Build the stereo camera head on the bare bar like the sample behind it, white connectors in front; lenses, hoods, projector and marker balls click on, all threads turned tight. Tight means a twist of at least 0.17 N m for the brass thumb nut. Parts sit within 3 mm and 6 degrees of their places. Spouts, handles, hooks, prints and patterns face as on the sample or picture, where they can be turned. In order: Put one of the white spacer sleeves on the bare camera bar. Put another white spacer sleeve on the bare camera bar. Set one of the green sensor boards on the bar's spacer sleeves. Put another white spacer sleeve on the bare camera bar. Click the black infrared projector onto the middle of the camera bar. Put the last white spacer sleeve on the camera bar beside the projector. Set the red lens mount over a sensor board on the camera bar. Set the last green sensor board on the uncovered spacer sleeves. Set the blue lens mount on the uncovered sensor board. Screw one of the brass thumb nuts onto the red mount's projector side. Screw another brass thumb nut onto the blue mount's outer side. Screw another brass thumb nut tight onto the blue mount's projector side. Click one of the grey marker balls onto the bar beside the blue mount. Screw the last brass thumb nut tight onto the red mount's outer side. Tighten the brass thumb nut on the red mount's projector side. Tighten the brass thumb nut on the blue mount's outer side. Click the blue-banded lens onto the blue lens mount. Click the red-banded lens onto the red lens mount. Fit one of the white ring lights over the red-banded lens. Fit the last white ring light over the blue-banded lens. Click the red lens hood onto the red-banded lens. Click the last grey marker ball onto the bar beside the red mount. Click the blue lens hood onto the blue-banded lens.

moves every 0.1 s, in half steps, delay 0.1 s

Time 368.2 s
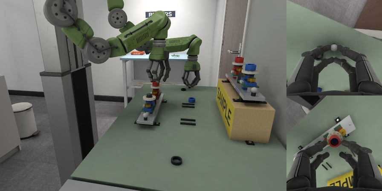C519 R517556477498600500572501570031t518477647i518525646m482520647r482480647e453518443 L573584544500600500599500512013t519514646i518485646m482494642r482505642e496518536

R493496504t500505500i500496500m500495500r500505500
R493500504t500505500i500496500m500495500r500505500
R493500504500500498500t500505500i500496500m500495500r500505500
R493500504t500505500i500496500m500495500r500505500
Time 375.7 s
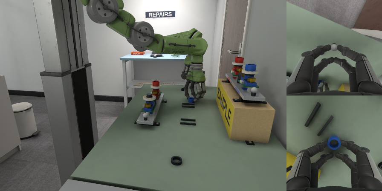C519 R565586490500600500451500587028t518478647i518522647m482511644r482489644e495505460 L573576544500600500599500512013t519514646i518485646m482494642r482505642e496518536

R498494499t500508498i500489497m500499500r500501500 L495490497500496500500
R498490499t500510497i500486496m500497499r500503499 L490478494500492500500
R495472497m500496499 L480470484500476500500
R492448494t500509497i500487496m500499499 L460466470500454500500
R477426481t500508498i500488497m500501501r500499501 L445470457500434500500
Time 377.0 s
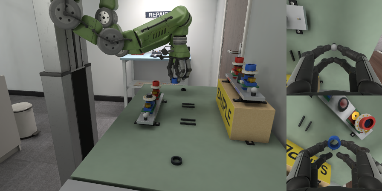C519 R534553464501600501451500587028t518479647i518522647m482510643r482490643e459512442 L540568518501600500500500600013t519514646i518485646m482494642r482505642e465526533

R403502418t500509497i500487496m500501500r500499500 L425500443498406500500
R409504425t500507498i500489497m500504502r500496502 L430502446499412502500
R422506436t500505498i500491497m500506502r500494502e419484488 L442504454498422500500
R442512452i500492498m500505502r500495502e441488493 L457510465498440500500e488506509
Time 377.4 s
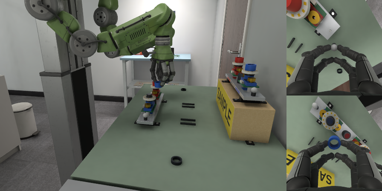C519 R515553447501600501451500587028t518478647i518522647m482510643r482490643e439511437 L525568507501600501438500578013t519514646i518485646m482494642r482505642e457528537

R465518471 L475516479498466500500e488502511
R485516487499500502500t500508498i500489497m500498500r500502500 L488516493498484500500e493500506
Rt500511496i500484495m500493497r500507497 L498508499
Rt500512496i500483494m500492497r500508497
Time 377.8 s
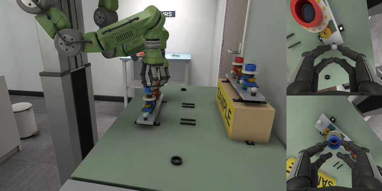C519 R508556442500600500451500587028t518478646i518522647m482512644r482488644e434511437 L520571503501600501421500562013t519514646i518485646m482494642r482505642e455528539

Rt500510497i500485495m500496498r500504498
Rt500509497i500486495m500501500r500499500
Rt500508498i500488496m500503501r500497501
R498500500t500507498i500489497m500504502r500496502
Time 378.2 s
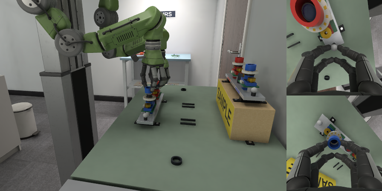C519 R508556442500600500451500587028t518478646i518522647m482508642r482492642e434511437 L521571503501600500422501562013t519514646i518485646m482494642r482505642e455528539

R499502502 L499500502
hold
R500500500i500490497
L498500500
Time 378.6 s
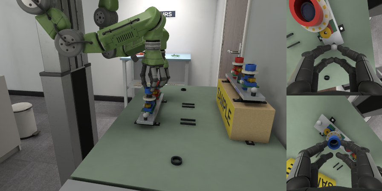C519 R508556442499600500451500587028t518478647i518522647m482511644r482489644e434511437 L521571503501600500422501562013t519514646i518485646m482494642r482505642e455528539

Rm500501500
Rr500499500
Ri500491497
Ri500490497
Rt500508498i500489497m500499500r500501500
Rt500509497i500488496m500498499r500502499
Ri499487496m500497499r500503499
Ri499488496m500499499r500501499
Rt500508498i499488497
R500502502498500500500i499489497m500501500r500499500 L500502500502500501500
R500504502 L501506498
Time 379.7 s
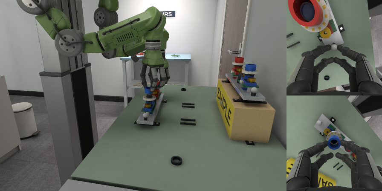C519 R509556442499600500451500587028t518478647i518522647m482510643r482490643e434511437 L520572503501600501422500562013t519514646i518485646m482494642r482505642e455528539

R500508502 L501510498502500501500
R500510500t501507498i499489497m500501501 L500514500
R498510500 L499514502
R498510500i499490497r500499501 L498514500
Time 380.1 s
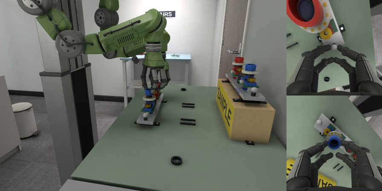C519 R509559442499600499451500587028t519478647i518522647m482512644r482489643e434512437 L521575503500600502422498562013t519514646i518485646m482494642r482505642e456529538

Rt500507498i499490497m500501500r500498501
hold
Rt500506498i500491497m500501500
Rr500499500
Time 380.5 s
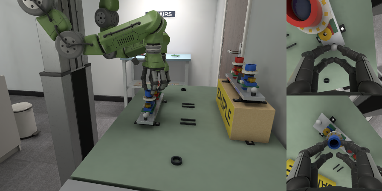C519 R509559442499600499451500587028t519478647i518522647m482512644r482488644e434513437 L521576503500600502422499562013t519514646i518485646m482494642r482505642e455529539

R498500500t500505498i500493498
R498504500t500502500i500498500
R498506500t500499500i500501500
Rt500499500i500501500m500501500r500499500
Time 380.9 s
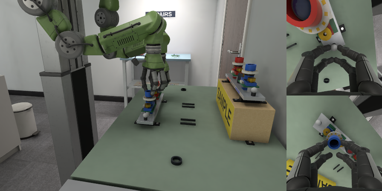C519 R509560442499600499451500587030t519477647i518523647m482513644r482487644e434513437 L521576503500600502422499562013t519514646i518485646m482494642r482505642e455529539

Rt500498500i500502500m500502500r500498500 Lt500490496i500515494m500507497r500493497
R498496500t500498500i500502500m500503500r500497500 L498502500t500496499i500505498m500503499r500497499
R498492500t500495500i500505500m500509501r500492501 L499504502t500501500i500499500m500499500r500501500
R498486500t500497500i500503500m500511502r500489502 Lt500501500i500499500m500499500r500501500
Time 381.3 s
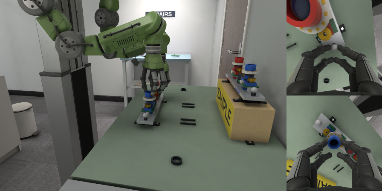C519 R509560442499600499451500587035t519475647i518525647m482515644r482485644e434513437 L521576503500600502422499562014t519515646i518484646m482493643r482506643e455529539

R498480500t500505499i500495499m500501502r500499502 Lt500502500i500499500m500498500r500502500
R500480500m500499502r500502502 L500496500t500502500i500498500m500498500r500502500
R500486500i500494500m500497501r500503501 L500492500t500503500i500497500m500497500r500503500
R498494499t500504500i500495500m500496500r500505500 L498484500i500498500m500496501r500505501
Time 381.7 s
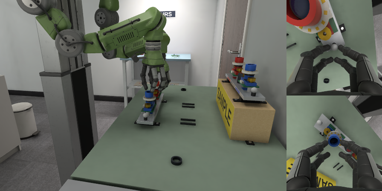C519 R509556442499600499451500587028t519478646i518522646m482520647r482481647e435511437 L521575503500600502422499562020t519518646i518481646m482490643r482508643e455529538

R493498497t500504500i500495500m500495500r500506500 L498476499t500497500i500502501m500496504r500505504
R491500498t500504501i500495500m500495500 L498478499t500495500i500504500m500498503r500502503
R491500498t500504500i500495500m500495500r500505500 L498486500t500495500i500505500m500500502r500500502
R491500498t500505500i500495500m500495500r500506500 Lt500495500i500505500m500504501r500497501
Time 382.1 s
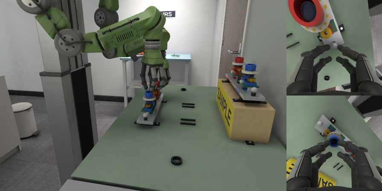C519 R508556442499600499451500587017t519483647i518516647m482514647r482487647e433511437 L521571503500600502422499562014t519514647i518484647m482487646r482512646e456528538

R493500497t500505500i500495500m500495500r500506500 L500498502t500495500i500505500m500504500r500496500
R493500496t500505500i500495500m500495500r500506500 L500500502498500500500t500495500i500505500m500505500r500495500
R493500496t500505500i500495500m500495500r500505500 Lt500495500i500505500m500506500r500495500
R493500497t500505500i500495500m500495500 Lt500495500i500505500r500495500
